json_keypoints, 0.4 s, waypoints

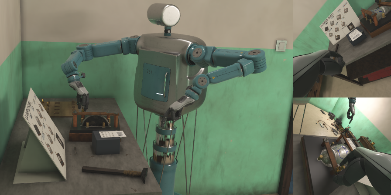R 502 -163 963, 0 0 -100, 11 99 0, 22, tips 15 21 124, 17 71 126, 7 44 74. L 379 359 988, 0 0 -100, -95 30 0, 0, tips 33 -78 95, 29 -110 121, 5 -40 64. Base. Camera 1661 1331 1535, -72 -65 -26, -68 73 6
{"right": {"points": [502.4, -162.6, 1082.6, 499.7, -183.3, 962.6, 504.3, -142.0, 962.6], "thumb": [15.0, 21.1, 124.5], "index": [16.7, 71.4, 126.0], "middle": [6.5, 43.9, 73.9]}, "left": {"points": [378.3, 359.2, 1108.3, 369.1, 362.1, 988.2, 388.1, 356.1, 988.3], "thumb": [32.7, -78.1, 94.7], "index": [29.1, -110.2, 120.9], "middle": [5.2, -39.9, 64.3]}, "base": [0.0, 0.0, 0.000]}

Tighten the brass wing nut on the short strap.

{"right": {"points": [504.2, -154.6, 1082.2, 501.9, -176.7, 962.2, 506.9, -132.8, 962.1], "thumb": [15.1, 21.0, 124.5], "index": [14.8, 76.5, 125.5], "middle": [6.5, 44.0, 73.5]}, "left": {"points": [379.1, 359.3, 1107.9, 369.8, 362.1, 987.9, 388.8, 356.1, 988.0], "thumb": [32.7, -78.1, 94.6], "index": [29.1, -110.0, 121.0], "middle": [5.2, -39.9, 64.2]}, "base": [0.1, -0.1, 0.000]}
